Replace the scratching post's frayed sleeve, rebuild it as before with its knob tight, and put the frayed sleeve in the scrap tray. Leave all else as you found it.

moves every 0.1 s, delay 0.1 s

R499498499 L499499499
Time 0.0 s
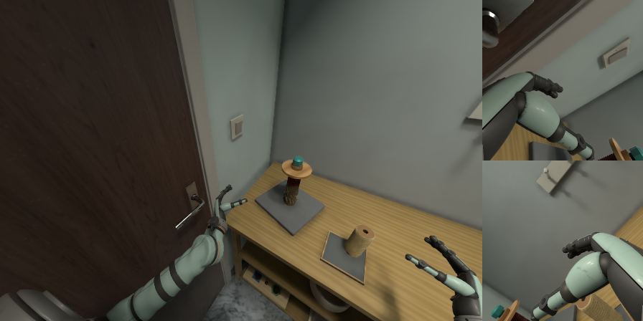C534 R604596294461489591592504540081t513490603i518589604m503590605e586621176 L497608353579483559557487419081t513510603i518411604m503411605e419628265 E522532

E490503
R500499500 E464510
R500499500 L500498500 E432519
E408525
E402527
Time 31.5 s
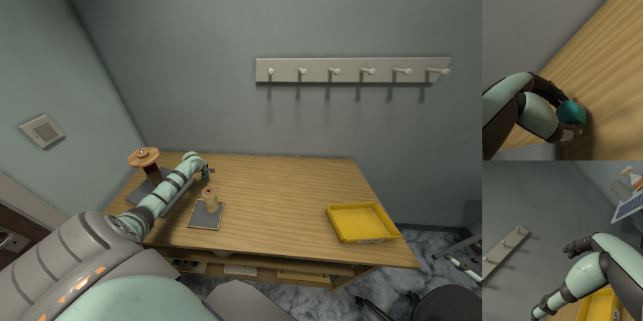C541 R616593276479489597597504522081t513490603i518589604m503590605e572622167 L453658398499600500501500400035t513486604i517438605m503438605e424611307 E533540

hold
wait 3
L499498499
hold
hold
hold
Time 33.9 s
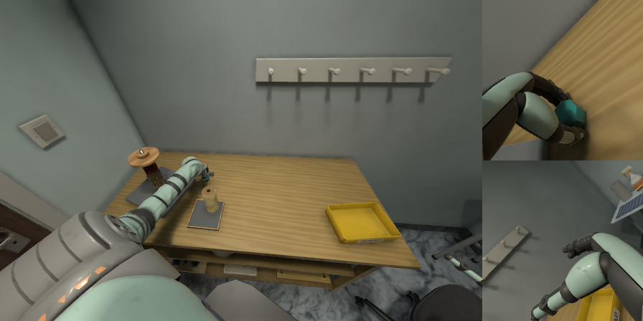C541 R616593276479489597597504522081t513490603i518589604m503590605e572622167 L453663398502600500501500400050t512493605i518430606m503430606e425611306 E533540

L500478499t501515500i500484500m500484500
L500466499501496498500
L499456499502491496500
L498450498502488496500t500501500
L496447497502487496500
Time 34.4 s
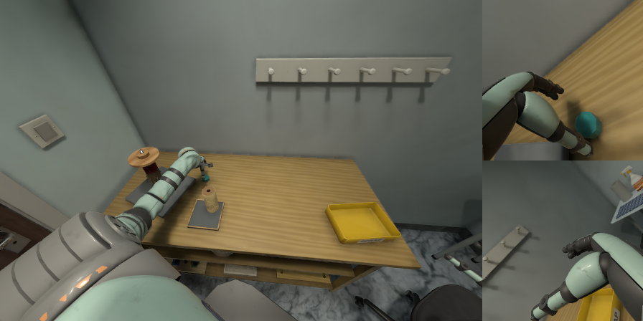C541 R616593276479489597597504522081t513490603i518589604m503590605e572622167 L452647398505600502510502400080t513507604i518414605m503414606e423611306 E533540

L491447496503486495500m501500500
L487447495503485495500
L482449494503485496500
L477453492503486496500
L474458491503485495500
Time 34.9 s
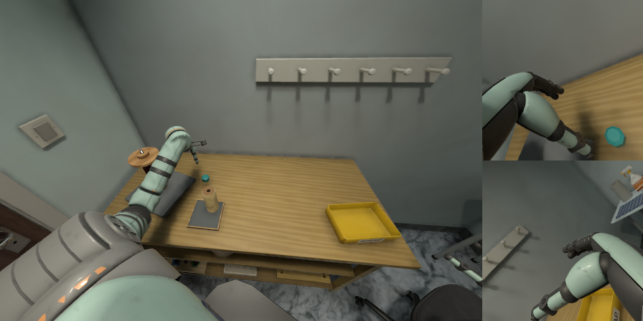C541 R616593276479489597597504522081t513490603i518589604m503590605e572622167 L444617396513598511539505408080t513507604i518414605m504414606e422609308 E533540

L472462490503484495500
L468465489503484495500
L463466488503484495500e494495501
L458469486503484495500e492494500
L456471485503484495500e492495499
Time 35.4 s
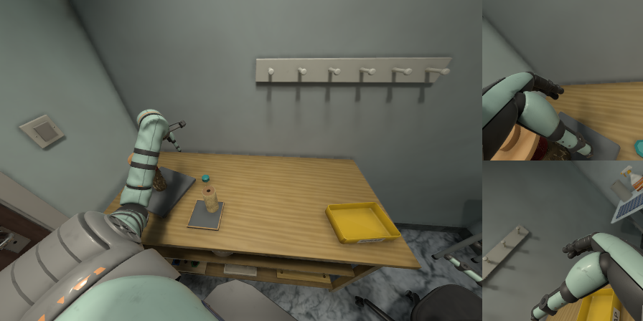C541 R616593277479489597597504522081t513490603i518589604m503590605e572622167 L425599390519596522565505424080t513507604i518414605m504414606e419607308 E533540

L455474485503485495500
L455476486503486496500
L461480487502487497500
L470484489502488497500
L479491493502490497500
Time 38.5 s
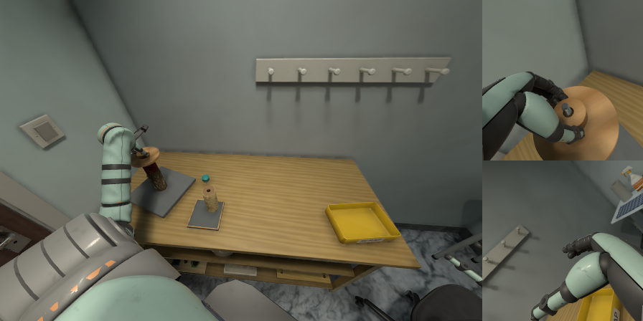C541 R616593277479489597597504522081t513490603i518589604m503590605e572622168 L397605382519591538589500455043t513489605i518434606m504434606e414611296 E533540

Lt501484498i500504499m500504499
Lt501477495i500508498m500505498
Lt501480496m500506499
Lt501479495i499513498m500510498
L500498500
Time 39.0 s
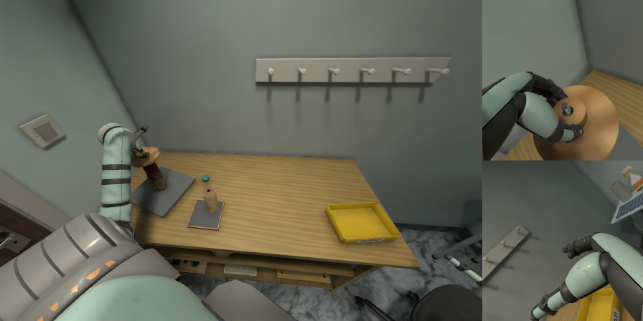C541 R616593277479489597597504522081t513490603i518589604m503590605e572622168 L397605382519591537589500455040t513486604i518433605m504434605e414611296 E533540

L500491500
L500482500t501483497i500511499m500509499
L500468499t501486497i500509499m500507499
L502456499t501484497m500508499
L507452500500503500500t501482496i499511498e505481529
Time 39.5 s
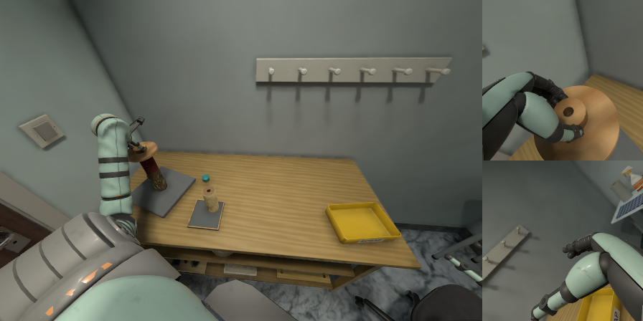C541 R616592276479489597597504522081t513490603i518589604m503590605e572622167 L398593382520591537589499455040t513486604i518434605m503435606e416607304 E533540

L512457502500506500500t501480496i499512498m501509498
L516473503500507501500t501479495
L521492504500507500500i500512498
L530508506500508500500
L539519508501509500500
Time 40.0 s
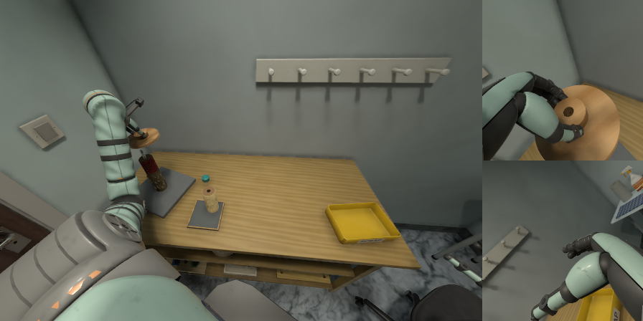C541 R616593277479489597597504522081t513490603i518589604m503590605e572622167 L406583384524591535583499445039t513486604i518434605m503435606e419603312 E533540

L544526509500509500500
L545528509500508500500
L545529508500508499500
L545529506500509499500e507513489
L545529503500509499500
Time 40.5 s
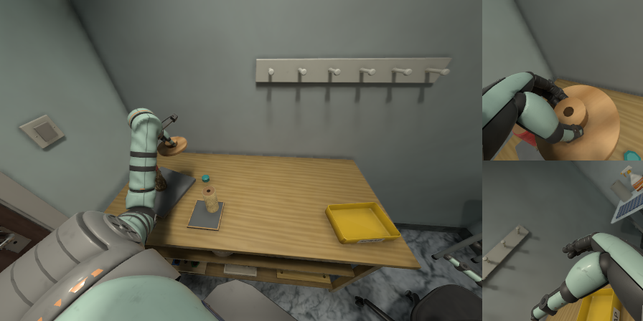C541 R616593276479489597597504522081t513490603i518589604m503590605e572622167 L433600389529591530572499431039t513486604i518434605m504435606e426612307 E533540

L545530501501509500500
L545530498501509500500
L545530495500508499500
L544530492500508499500
L543529490500509499500e506509487
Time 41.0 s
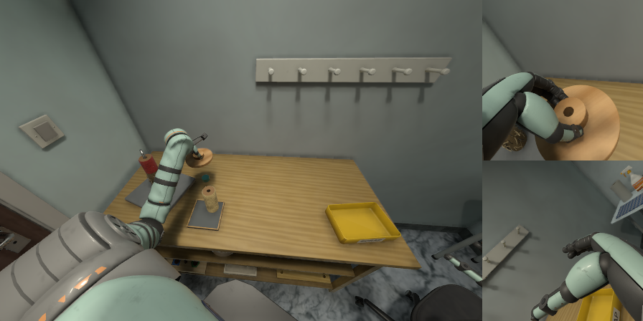C541 R616593276479489597597504522081t513490603i518589604m503590605e572622167 L458618388533591525561500420039t513486604i518434605m504435606e432618300 E533540

L543529487500509499500e505508486
L542529484500509500500e507509486
L541529481500509500500e508509485
L541529479500508499500e508509485
L540528478500508499500e508508486
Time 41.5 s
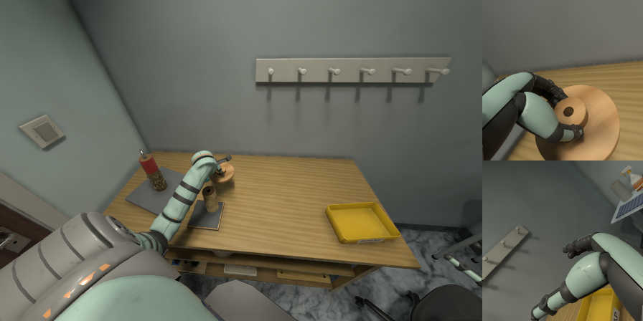C541 R616593277479489597597504522081t513490603i518589604m503590605e572622167 L481635378537591519547500412039t513486604i518434605m504435606e436623292 E533540

L540528478500508500500e509507487
L539528479500508500500e509505489
L536526480500508499500e508504491
L526521485499506499500e506503494
L515516491e503502497
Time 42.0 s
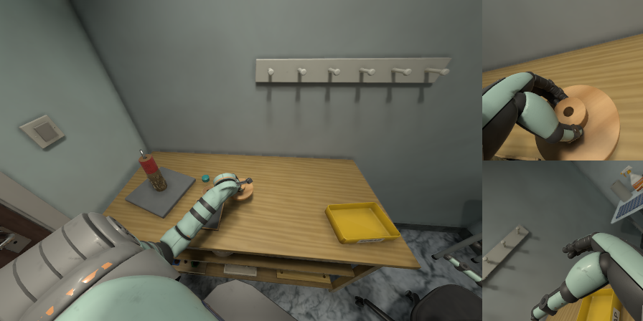C541 R616593277479489597597504522081t513490603i518589604m503590605e571622167 L501651368540591514534499406039t513486604i518434605m504435606e440626287 E533540

L506516496500502500500
L501517498
L499510499
hold
hold
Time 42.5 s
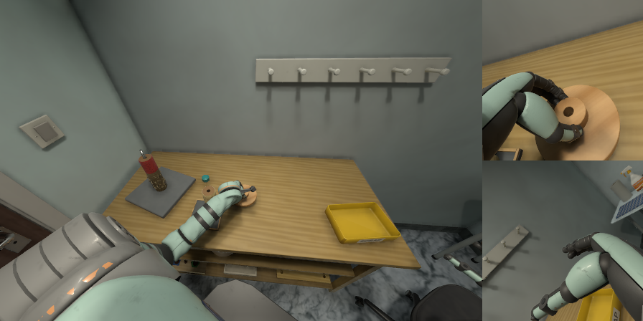C541 R616593277479489597597504522081t513490603i518589604m503590605e571622167 L503658366540591513533499405039t513486604i518434605m504435606e440626286 E533540

hold
hold
L499498500
L498498500
hold
L499498500
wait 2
L500503499500500501500
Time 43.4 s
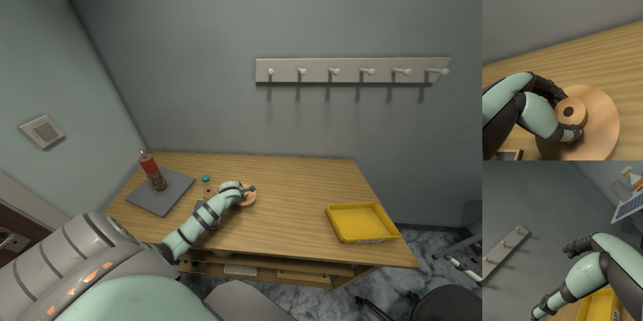C541 R616593277479489597597504522081t513490603i518589604m503590605e571622167 L502658367540591513533499405039t513486604i518434605m504435606e440626286 E533540

L500508499500500503500
L500509499500500504500
L500508499500500504500
L499504499
L499500499
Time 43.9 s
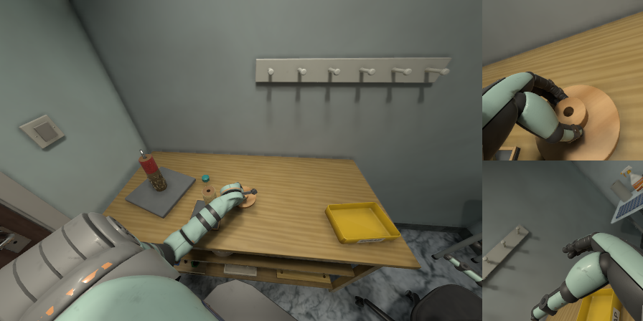C541 R616593277479489597597504522081t513490603i518589604m503590605e571622167 L502662367535593513533501405039t513486604i518434605m504435606e441627286 E533540

hold
hold
L500499500t500489499i499506500m501505499
Lt501500500i500501500m500501500
L499499499t500501500i500499500m500499500
L499499499t500501500i500498500m500498500
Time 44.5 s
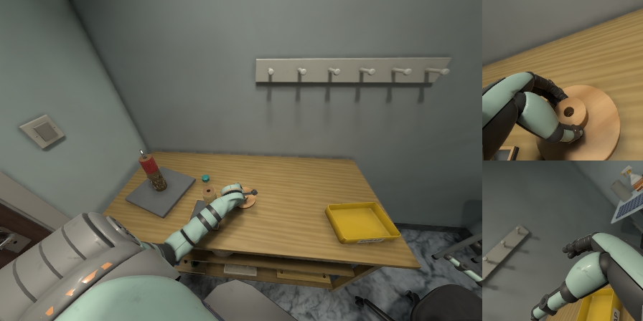C541 R616593277479489597597504522081t513490603i518589604m503590605e571622167 L502663367535593513533501405041t513488605i518433606m504434606e441626286 E533540

Lt500501500i500498500m500497500
Lt500502500i500497500m500497500
Lt500508500i500492500m500492500
L500497500t500513500i500487500m500487500
L500489499t500516500i500484499m500481499
L499478499500499500500t500515498i500488498m500483499
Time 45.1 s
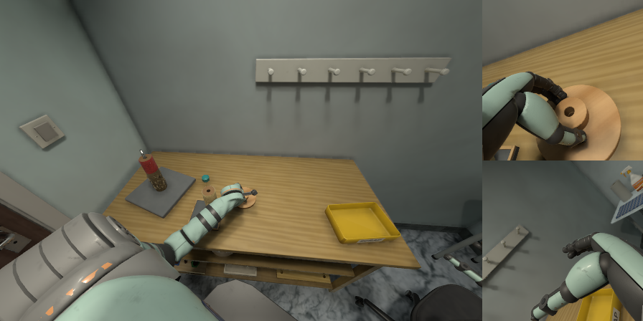C541 R616593277479489597597504522081t513490603i518589604m503590605e571622167 L502662367535593513533501405064t513498605i518421606m504423606e441627286 E533540

L498466499500497500500i500493498m500490499e505500501
L495456499500495499500i500497499m500497500e508501501
L489451499501495499500e510502500
L483450498501494499500e511502499
L474453497501494500500e508501499
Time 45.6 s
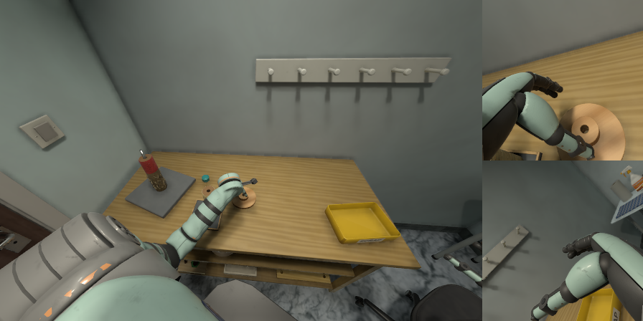C541 R616593277479489597597504522081t513490603i518589604m503590605e571622167 L499641366535592516539501408081t513510603i518411604m504410605e446627286 E533540

L467458496500494500500e504500498
L460465495501491499500e501501496
L455471495501489499500e494501496
L451477495501490499500e487500497
L449480495501491499500e485499495
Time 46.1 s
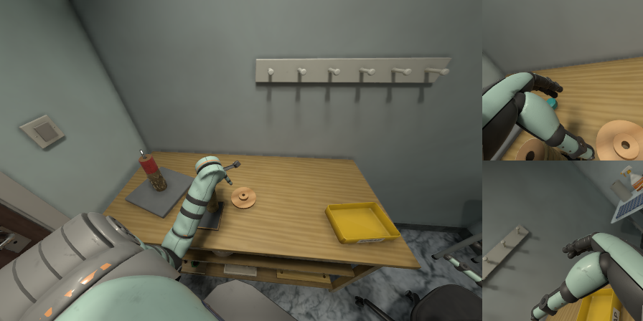C541 R616593277479489597597504522081t513490603i518589604m503590605e571622167 L481623365534591522551501414081t513510603i518411604m504410605e445628285 E533540

L448482495501492499500e484498495
L449482495501493500500e479496498
L449482494500493500500e479496499
L449482494500493499500e483496500
L449482495501493499500e484495500
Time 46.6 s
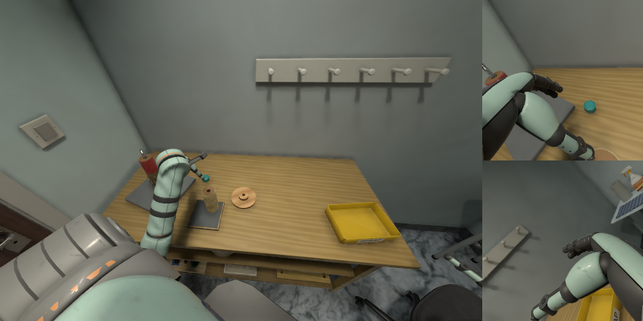C541 R616593277479489597597504522081t513490603i518589604m503590605e572622167 L450612363532590528564501423081t513511603i518411604m504410605e434626283 E533540

L449482495501493500500e483494502
L450482495501493500500e482493503
L450482495501492500500e480492503
L450482494500492500500
L450482494500493499500
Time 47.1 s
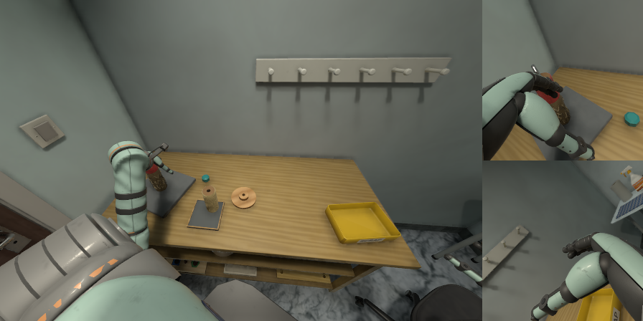C541 R616593277479489597597504522081t513490603i518589604m503590605e572622167 L425604361530589533573501432081t513510603i518411604m504410605e425623284 E533540

L450482495501493499500
L451483496501492500500
L460487498501491500500
L469492502501490500500
L475499511501491500500
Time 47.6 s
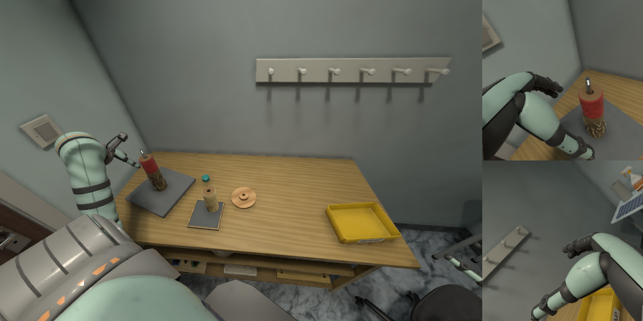C541 R616592277479489597597504522081t513490603i518589604m503590605e572622168 L397595360526588539583500444081t513510603i518411604m504410605e414616287 E533540

L482507520501494500500
L494517530501494500500
L506524536501493500500
L511521530
L511515520
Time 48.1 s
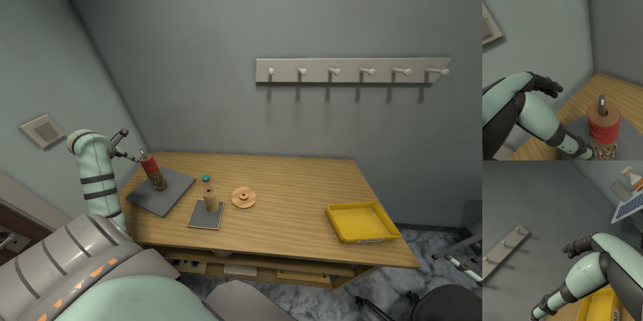C541 R616593277479489597597504522081t513490603i518589604m503590605e572622167 L392602372523588543589499454081t513510603i518411604m504410605e416615291 E533540

L507507510
hold
hold
hold
hold
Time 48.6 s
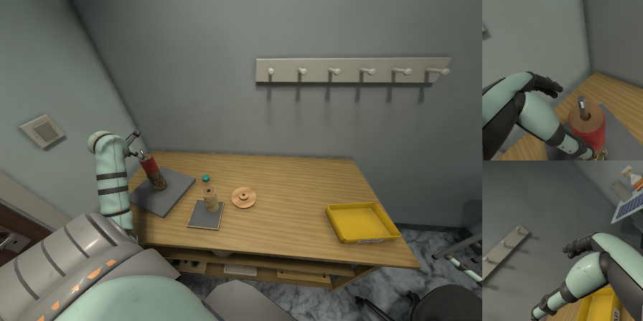C541 R616593277479489597597504522081t513490603i518589604m503590605e572622167 L394606378522588543589500455081t513511603i518411604m504410605e417616292 E533540

hold
L501499499
L502499499
hold
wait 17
L503512506t500489502i500510502m500506500
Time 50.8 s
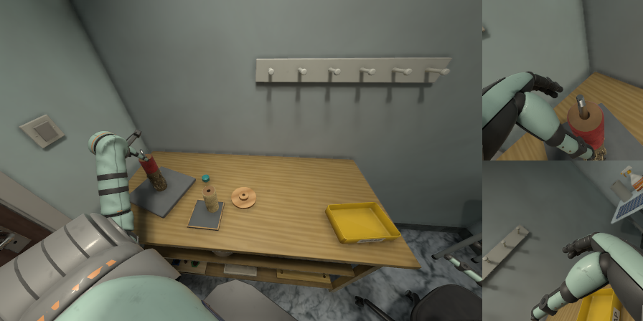C541 R616593277479489597597504522081t513490603i518589604m503590605e572622167 L395606378522588543589500455081t513511603i518411604m504410605e417616292 E533540

L506524512t500483502i500516502m500511500
L507524512t500484501i500515501m500512500
L505519509t500488500i500511500m500512500
L503510505t500490500i500510500m500512500
Lt499500500i500499500m500512500
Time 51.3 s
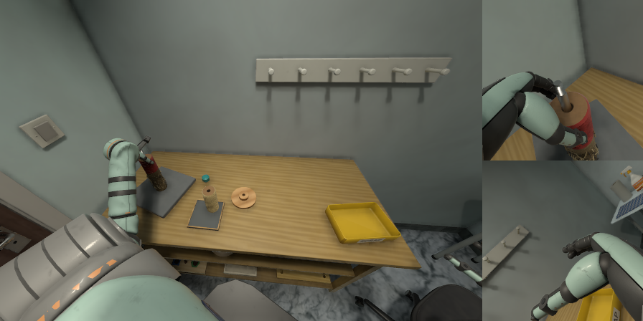C541 R616593276479489597597504522081t513490603i518589604m503590605e572622167 L397617383522588543589500455053t513493605i518429606m504425605e419618290 E533540

Lt500492500i499503500m500499500
Lt501483498i499508499m500499499
Lt502476496i499513498m500502499
Lm500505499
Lt502478496i500515498m500507499
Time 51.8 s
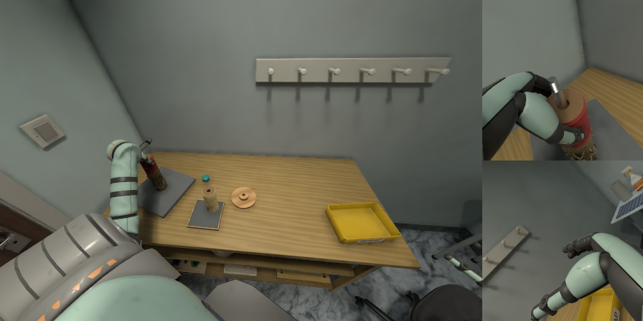C541 R616593277479489597597504522081t513490603i518589604m503590605e572622167 L398617383522588543589500455049t513490604i518429605m503427605e419618290 E533540

hold
L500497499
L500491499
L500482500e497495507
L500468500e497491515
L501456500e499488523
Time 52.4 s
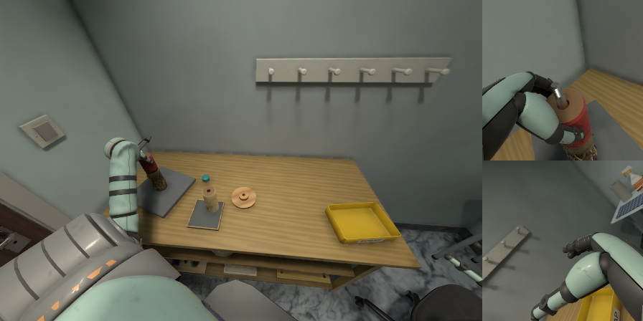C541 R616593277479489597597504522081t513490603i518589604m503590605e572622167 L398614383522588543589500455049t513490604i518429605m503428605e419617292 E533540

L501450500e500485529
L500449500e502482532
L500449499500499499500e504479533
L499453498
L496468493500498500500
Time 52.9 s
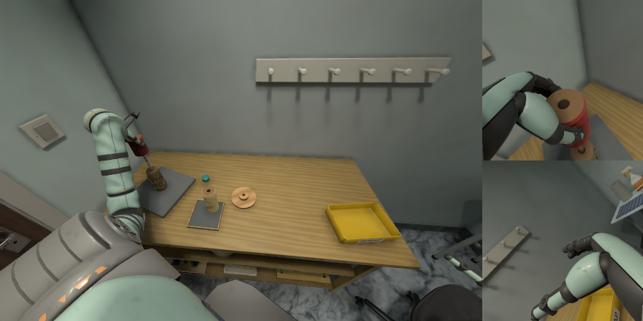C541 R616593277479489597597504522081t513490603i518589604m503590605e572622167 L397587383522587543590499456049t513490604i518429605m503428605e420606310 E533540

L492485487500497501500
L486502478500496501500
L480515471500495500500
L476523466500495500500
L475528463500494500500e491522460
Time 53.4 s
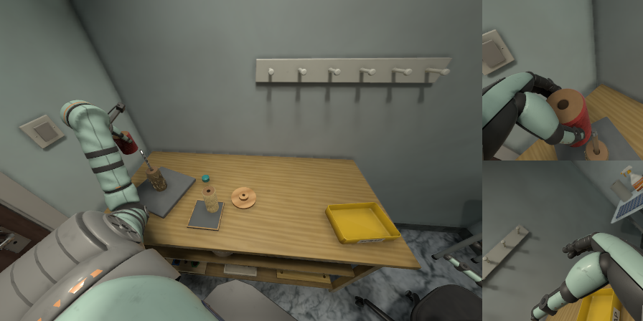C541 R616593277479489597597504522081t513490603i518589604m503590605e572622167 L390586373519587545592499462049t513490604i518429605m503428605e419610303 E533540

L476532464500493500500e492521455
L477535467500493500500
L480539470499494500500
L482542474499494500500
L485545478500493500500
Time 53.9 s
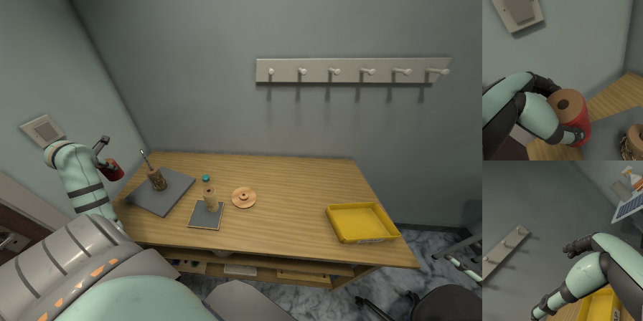C541 R616593277479489597597504522081t513490603i518589604m503590605e572622167 L377607356514587547596499473049t513490604i518429605m503428605e418621279 E533540

L488548481500494501500
L492550485500494501500e513509466
L494550490500494500500
L497552494500495500500
L499550497500495500500
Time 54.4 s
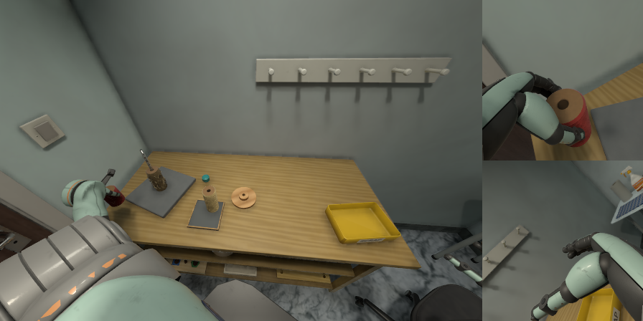C541 R616593277479489597597504522081t513490603i518589604m503590605e572622168 L370634348508587548599500485049t513490604i518429605m503428605e426626263 E533540

L500539498
L501526500
L501512500
L501502500
hold
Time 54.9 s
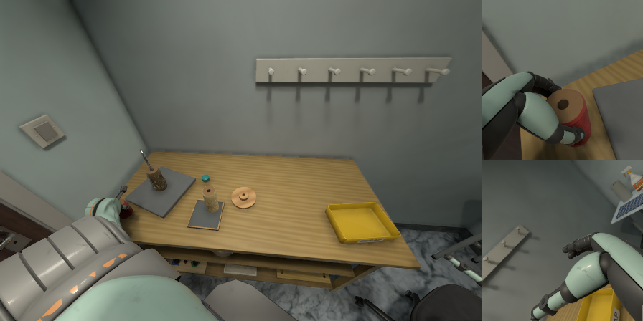C541 R616593277479489597597504522081t513490603i518589604m503590605e572622168 L370651347506587548599500488049t513490604i518429605m503428605e429627260 E533540

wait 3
L500498500
hold
hold
L501503500499500500500
L501508500
L501509500499500499500
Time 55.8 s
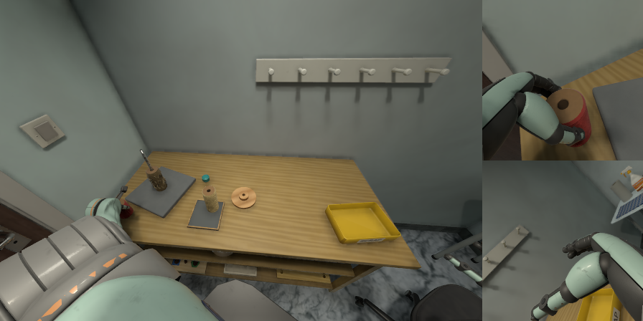C541 R616593277479489597597504522081t513490603i518589604m503590605e572622168 L370652347506588547599499488049t513490604i518429605m503428605e429627261 E533540

L501508499498500499500
L501505499
hold
hold
hold
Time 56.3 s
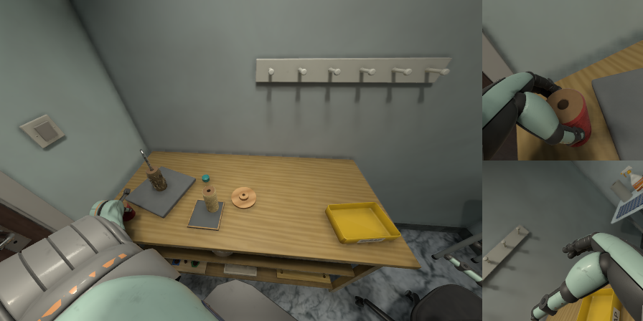C541 R616593277479489597597504522081t513490603i518589604m503590605e572622168 L370656347507589546599498488049t513490604i518429605m503428605e429627261 E533540

Lt501489499i499508500m500503500
L500499500t501500500i500501500m500501500
Lt500501500i500499500m500499500
Lt500501500i500498500m500498500
Lt500501500i500498500m500497500
Lt500502500i500497500m500497500
Lt500510500i500492500m500492500
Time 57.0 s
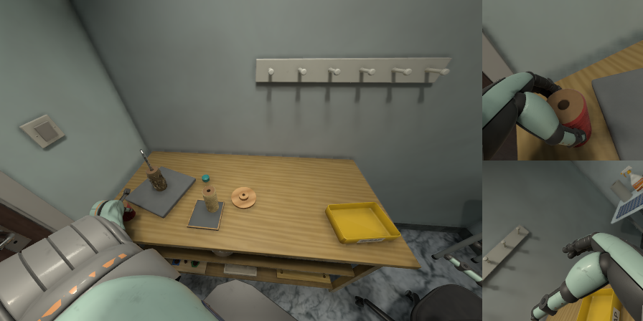C541 R616593277479489597597504522081t513490603i518589604m503590605e572622168 L370656347507589546599498488055t513493605i518427605m503425605e429627261 E533540

L500497499t500514500i500488500m500487500
L500491496t500515498i500488499m500488500
L500483492t500509498i500492499e497498493
L499478490
L499476490
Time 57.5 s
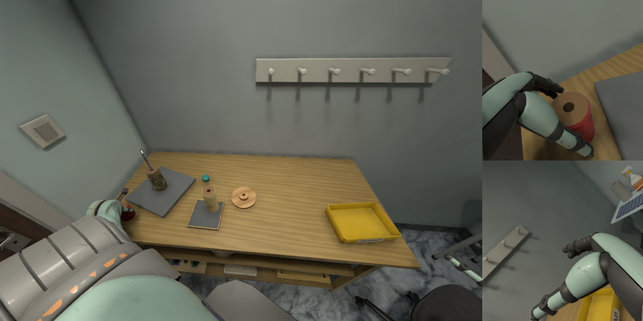C541 R616593277479489597597504522081t513490603i518589604m503590605e572622167 L370651345507589546599498488081t513510603i518411604m503411605e428626259 E533540

L502474496501501500500
L505473504503502500500
L508478510503503500500
L511483514503504499500
L518483522505505499500
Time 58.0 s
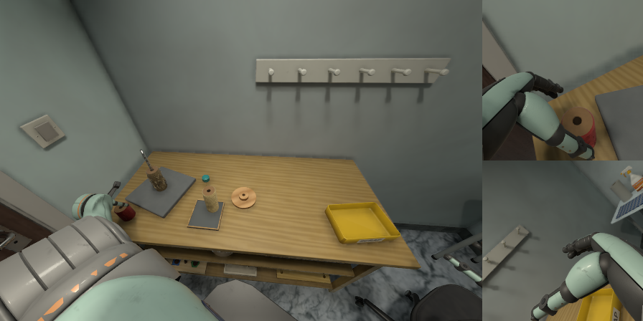C541 R616593277479489597597504522081t513490603i518589604m503590605e572622168 L372640345508587548599499485081t513510603i518412605m503411605e428626260 E533540

L524480530505506499500
L528478534506506499500e502501522
L529478535506506499500e503500523
L527478534506506499500e504499524
L524480530505505499500
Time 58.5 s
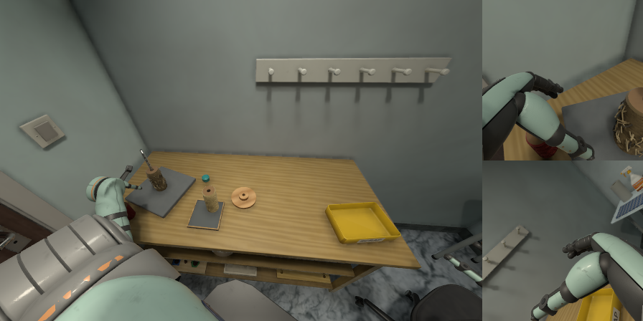C541 R616593277479489597597504522081t513490603i518589604m503590605e572622168 L387628363516581556597499474081t513510603i518412605m503411605e430626273 E533540

L518488523503504500500
L511496517502502500500
L507502515
L506505515
L503503509
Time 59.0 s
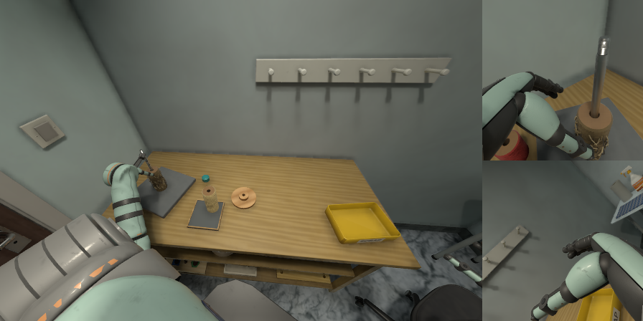C541 R616593277479489597597504522081t513490603i518589604m503590605e572622167 L395625374519579558595499470081t513510603i518412605m503411605e432626280 E533540

hold
hold
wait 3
L500499499
hold
hold
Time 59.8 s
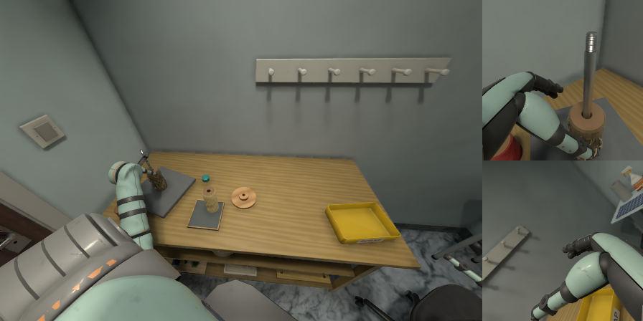C541 R616593277479489597597504522081t513490603i518589604m503590605e572622167 L395626376519579559595499470081t513510603i518412605m503411605e432626281 E533540

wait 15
L503511508t500491502i500504501m500504500
L505522516t500486501i500509500m500509500
L506522517t500484501i500511500m500512500
L505517513t500488500i500508499m500512500
L503509506501500501500t500488500i500509499m500512500
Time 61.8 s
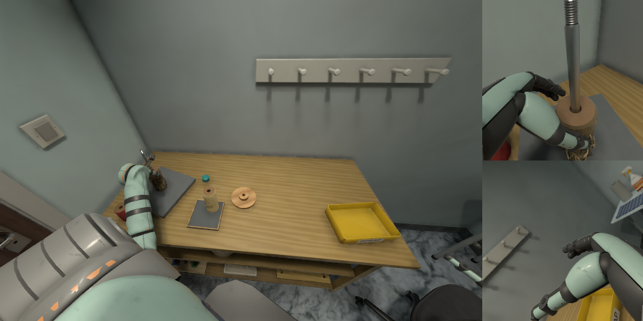C541 R616593277479489597597504522081t513490603i518589604m503590605e572622167 L397635382519579558595499470061t513496604i518423606m503421605e434626283 E533540

Lt500494500i500511500m500512500
L500498499t500497500i500501500m500499500
Lt500489499i499502500m500499500
Lt501480498i499506500m501501500
Lt501478496i499512499m501506499
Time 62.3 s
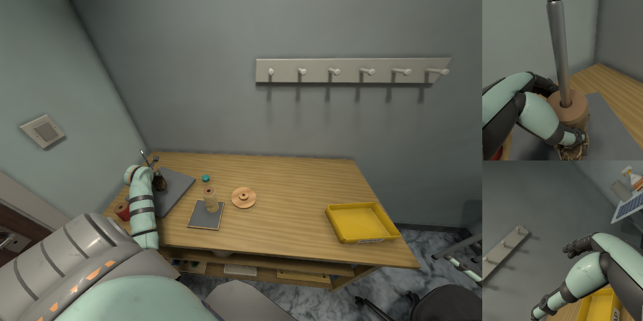C541 R616593277479489597597504522081t513490603i518589604m503590605e572622167 L397636383519578559595500470051t513491604i518428605m503427605e434626282 E533540

Lt501480497
Lt502479496i500515499m500509499
Li500514499
hold
L500494499
L500487499
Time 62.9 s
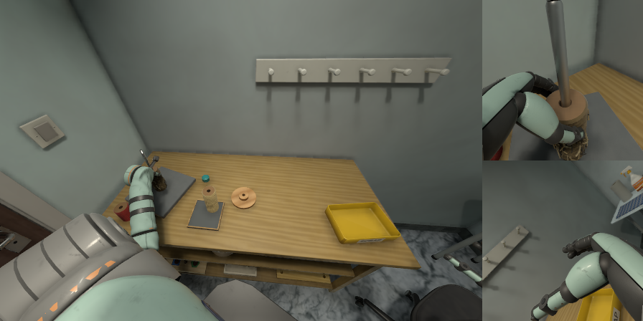C541 R616593277479489597597504522081t513490603i518589604m503590605e572622167 L397636383519579559595500470048t513489605i518429605m503428605e434626282 E533540

L500475500e495497508
L500462499
L500452499
L499448499
L499448499
